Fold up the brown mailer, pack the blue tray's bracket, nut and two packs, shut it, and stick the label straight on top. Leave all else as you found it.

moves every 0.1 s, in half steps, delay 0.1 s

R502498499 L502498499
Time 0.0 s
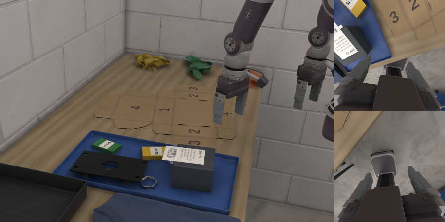C525 R626629553500600500574500568094e641504542 L555628519500600501573500568094e577510493

R502504499 L502502499
R501514498e500514500 L502512499e500514500
R501520498e501522498 L501520498e500524500
R500516500e502518499 L501518498e501520498
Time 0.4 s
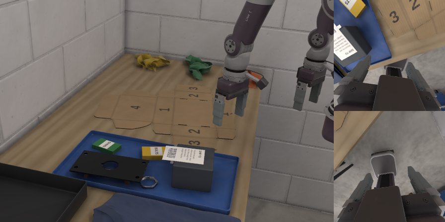C525 R626631553500600500574500568094e641506543 L556630519500600500573500568094e576511493

hold
R502500499
hold
hold
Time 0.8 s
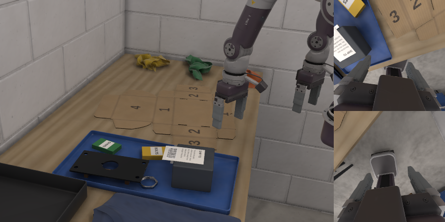C525 R626633553500600500574500568094e641508542 L555631519500600500573500568094e577513493

hold
B501499501
B505494505
B511487512
B517479519
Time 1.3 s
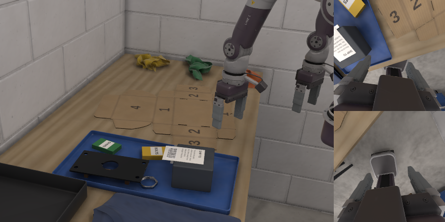C525 R625633554500600500573500568094e641508544 L555631520500600501573499569094e577513494

B523472526
B529466532
B534461537
B538456541
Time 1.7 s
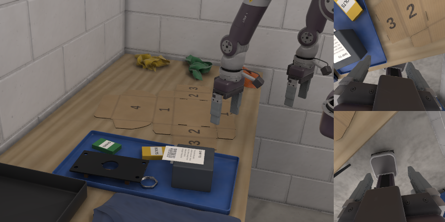C525 R621633567500600500567500574094e638508556 L554631528500600501567500574094e577513502

B542452545
B545448548
B546446550
B547445552
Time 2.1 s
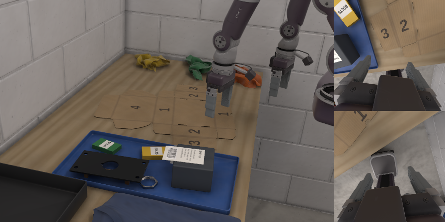C525 R610633589500600500557500582094e629508579 L549631540500600501556500583094e576513517

B548446552
R501498498 B547447550
B545449548
B542452546
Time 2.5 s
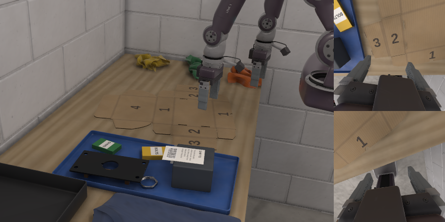C525 R596633611500600500544500590094e616508604 L542632554500600500543500590094e572513535

B539455542
B535459538
B530465533
B524472527
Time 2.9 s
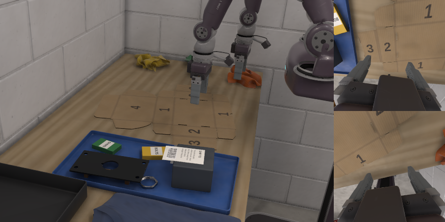C525 R582633627500600500533500594094e602508623 L535632564500600500532500595094e567513549

B518478520
B512485514
B506493507
hold
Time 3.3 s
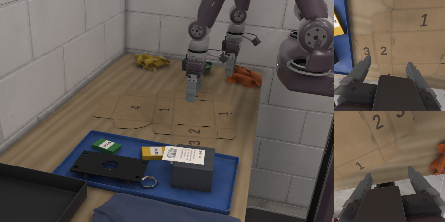C525 R575633633501600500528500596094e594508631 L532632568500600500527500596094e564513555

hold
hold
hold
hold
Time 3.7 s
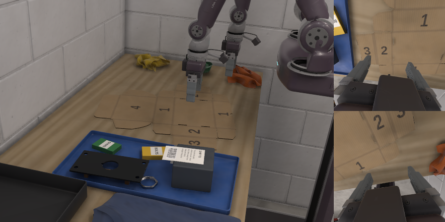C525 R575633632500600500528500596094e593508632 L532631567500600500527500596094e564513556

hold
hold
hold
R446510509498494501491 L482510491502494501491
R387522520496488501483 L461524484504488499483
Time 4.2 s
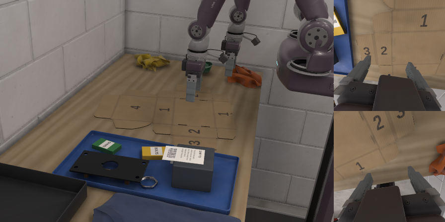C525 R575633632500600500528500596094e593508632 L532632567500600500527500596094e564513556

R357528525496484501500 L447532480504486499500
R355526524496484501491 L447532480504486499491
R360526524497484503500 L451530481504486499500
R363526525497486503492 L456528480504484501492
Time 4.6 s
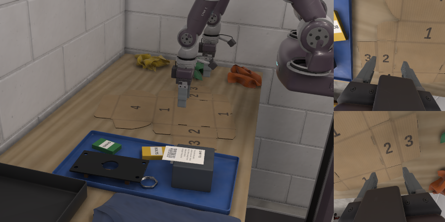C525 R548638637501600497518503598068e581519635 L522638564501600503518497598068e556520553

R367530526497486503500 L454534480504484501500
R376540526495488505500 L455544482504488501500
R406564521497492503500 L460564486502492501500
R442578516499496504500 L470576488
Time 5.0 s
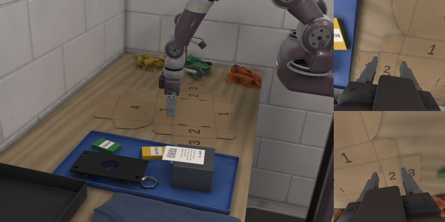C525 R521645641501600493508506599060e569538639 L512645560501600507508493599060e549530549

R475556510 L486556492
R493520504 L497520497
hold
hold
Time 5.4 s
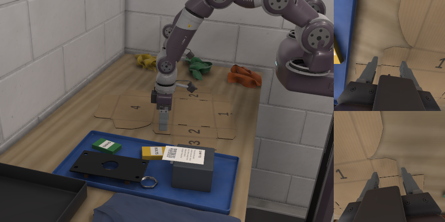C525 R512656643500600493506507600060e565552640 L507657558501600507506493600060e544540548

hold
hold
R499526498 L496522507502498501500
R500548494 L495540513
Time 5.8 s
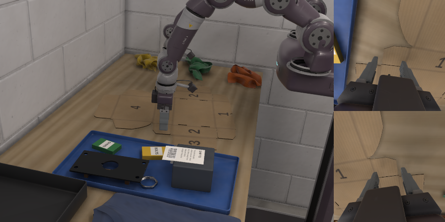C525 R513656643499600493506507600060e565552640 L508656558500600507506493600060e544540548

R500546494 L497538512
R499524496 L498520508500500500500
R502508494 L502506507
R504502491 L504502509
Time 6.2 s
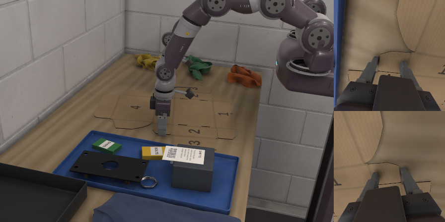C525 R512664642500600493506507600060e564560640 L506663560501600507505493600060e542547549

R504502486 L503502513
R502502486 L503502513
hold
L502500509
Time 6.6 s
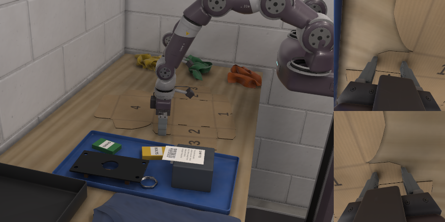C525 R512664641499600494506506600062e564560639 L507663562500600506505494600062e543547551

R502494492 L502494509
R503486490 L502486509
R503472488 L501472511
R504462485 L502462515
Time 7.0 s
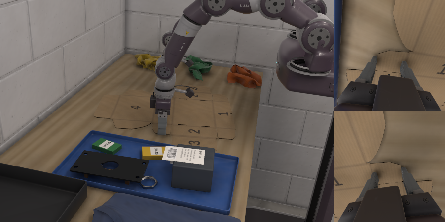C525 R512663641499600495506505600062e564559639 L506662562500600506506494600062e543546551

R502454476 L505454522
R502452468 L505450530
R501454457 L504452542
R499460448 L503458552
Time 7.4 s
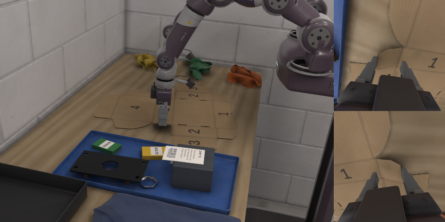C525 R512654638499600495506505600062e565551637 L507653565500600506505494600062e545539552

R498470437 L505468561
R498482435496500499469 L504480565504500499469
R498496444494500500500 L504494557506500500500
R500510452490498499463 L503510546508502500465
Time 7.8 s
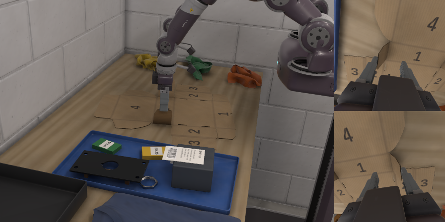C525 R511646627499600495507505600060e565545630 L508645575501600505505495600059e548534559

R499524454487498501500 L503526546513502499500
R498534450485500500500 L502536548516500500500
R499548456484500500500 L502548542516500500500
R499554465485500500500 L502550533515500498500
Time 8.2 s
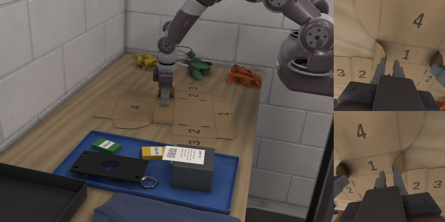C525 R511649617499599488506512599023e565548627 L508648585500599512505488599024e548537562

R500542484491500502500 L504540517
R505534497495500503500 L506536502506500502500
R507530506 L506530493
R509524506 L505524497502502501500
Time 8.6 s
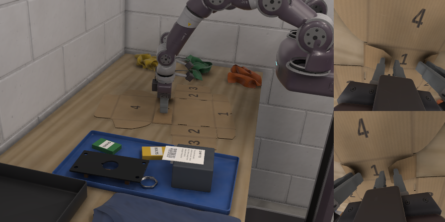C525 R510659613499598481506519598023e563556626 L508658590502598519505481598024e546545563

R529514516500510500500 L519514513500510500500
R555506527500518500500 L538506528500518500500
R573508536501522498500 L552506540500522500500
R575506536499524498500 L555506543500524500500
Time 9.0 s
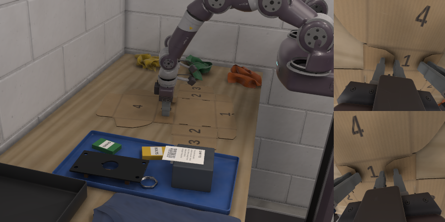C525 R515661616497598481512519597023e564554628 L511660591502598520512480597024e547547565

R575506536499524498500 L555506543501524498500
R568500532501522498500 L548498537501522498500
R535462515503510497500 L525460517498510499500
R507422498505496495505 L504422491494498498504
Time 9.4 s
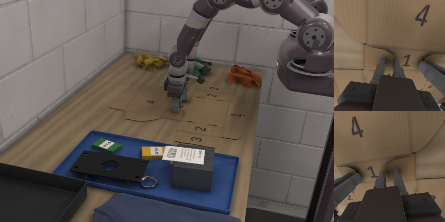C525 R529661623494598482528519594023e568545633 L521661599505598518527481594024e551545571

R539422485505490489500 L537422462491494494500
R599454484503492480513 L590452441488498484510
R641486499502496476500 L620484420487500480500
R654506519500498475511 L624504404487502480511
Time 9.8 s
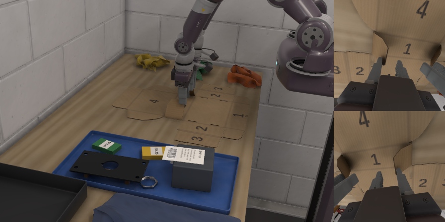C525 R538649622502599485526514596038e573532631 L530648593509599513526486596037e556531569

R658520537500498475500 L617518390487502478500
R653528546500496475511 L611526384489502479511
R655530548500498475500 L608530377489502479500
R645528546500498477500e501522554 L602526386489504480500e489514470
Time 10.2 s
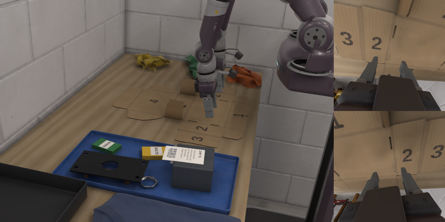C525 R570652629518597486526510596060e577529636 L553651572523597504525490596059e557529562

R596516529500498485500 L569514427
R541506511 L530504473
L508500494499500498500
hold
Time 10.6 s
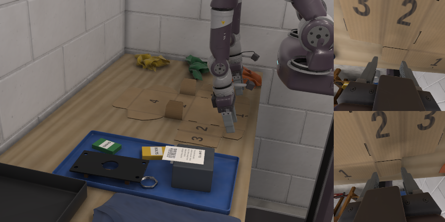C525 R589656636528595485526508596060e578532644 L567655556531595500525492596059e555532554

hold
hold
hold
R502498501 L504498499
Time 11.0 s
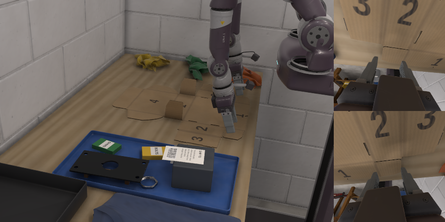C525 R589656636528595486526507596060e578532644 L567655556532595499525492596059e555532554

R504498501
hold
hold
hold
R512522503500502500500 L508522500
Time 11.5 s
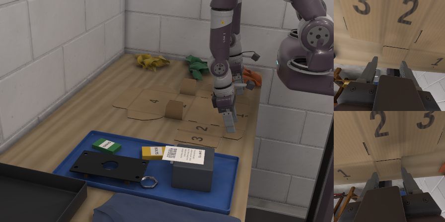C525 R590656636528595486526507596060e578532644 L567655556532595499526492596059e555532554

R521544506500504500500 L514544502
R517540505 L512540503
R506522500 L506522502
R502508492 L503508505499502502500
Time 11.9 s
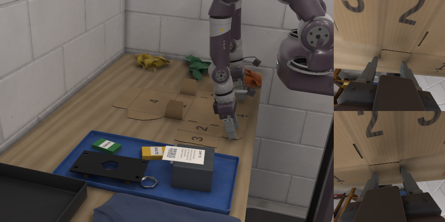C525 R592663637528595485528507596060e577538646 L569662556532595499525492596059e553538555

R501506488 L504502509
R500506485 L503502511
R498504485 L504500509
L502500507
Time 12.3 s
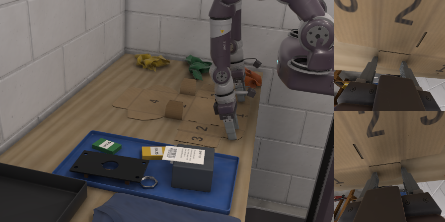C525 R592663636528595487528505596063e576539643 L570663558531595498526494596061e553539558

hold
R498496491 L501492504
R498488491 L501484504
R497474489494500500506 L502472509504500499507
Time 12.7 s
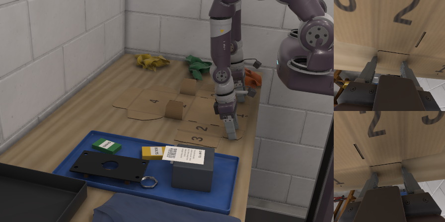C525 R592663635528595488528504596064e576539643 L570662558531595497526495596063e554539559

R497464487 L505462514
R495454480 L507454520505500497500
R491450471 L509452527
R488452460 L511454538
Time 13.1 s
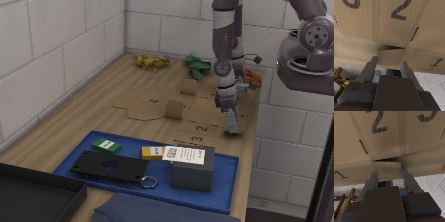C525 R592657634528595487528504596064e578532641 L570655559530595496526495596064e556531559

R486458451 L513458547
R483468440 L515468555
R482478435491498502490 L515480560507500498490
R482496442489498501500 L513494553507500498468
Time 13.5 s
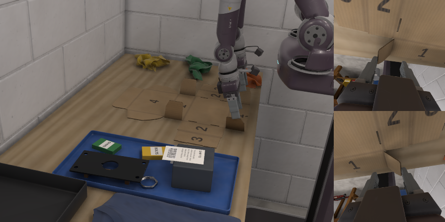C525 R590647625528595489528503596062e581523632 L572646568531595496526495597062e563523565

R485512453487500503466 L511510546509500496472
R484522457485500502500 L509524544514500495500
R483524452483500504500 L511534546517500496500
R487536455482500506500 L512544540517500496500
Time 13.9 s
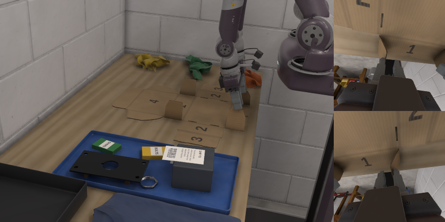C525 R587648615527595484527509596024e581524626 L575646578532595500526491596024e567523570

R491542465484500506500 L510544532515500498500
R498542483 L506542516511500499500
R502538501 L502538501e485538500
R503532505 L499532496e483530504
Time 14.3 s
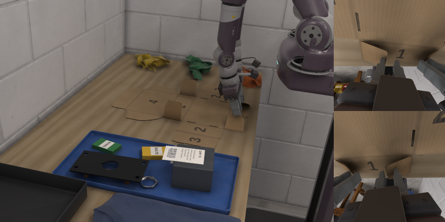C525 R584656608525593475527518595023e579533624 L577655584535593509526482595024e566533573

R503524505 L501524496e487524503
R501514502e498512501 L501514498e496514501
R502500501e496502499 L501498498
R501462502502500499500 L499460498496500501500
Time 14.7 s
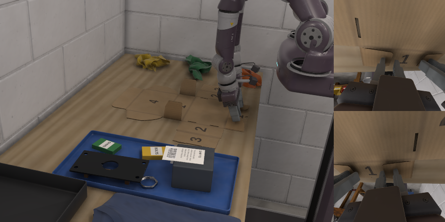C525 R585661609525593474527519594022e579538625 L577660584534593510526481595023e563537573

R494424509506500500506 L488424497493500502505
R457428532511502505500 L447428499494498509500
R424460561513502512510 L405460490496498515515
R429494599513502514500 L388494452497498518500
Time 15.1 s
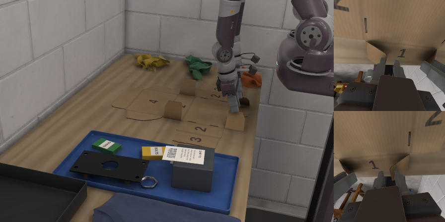C525 R581650612523595478527516595029e580527626 L572649583532595507526484595024e564526571

R460516632511502513511 L397516411497498518526
R491526646511502513500 L415528383497498518500
R508528651512502511510 L426530369497500518510
R515528651513502512500 L434530365498500516500
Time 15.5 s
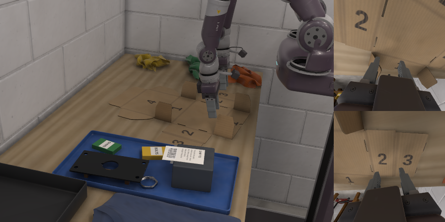C525 R571652636514598484528512595050e579528642 L550651568520598506526488596050e556527558

R515528642512502511500 L438528372496498515500
R509518591508500508500 L461520418
R505506536 L486508467497500505500
hold
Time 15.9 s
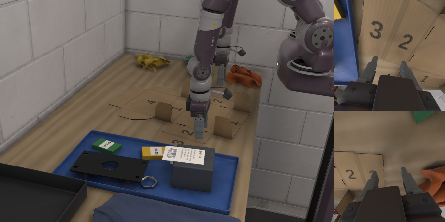C525 R572657663507599489528509596060e584532661 L538656544512599506526491596060e550532540

L502498499
hold
R503500495 L498498499500502500500
R508502461500508500500 L486502496500508500500
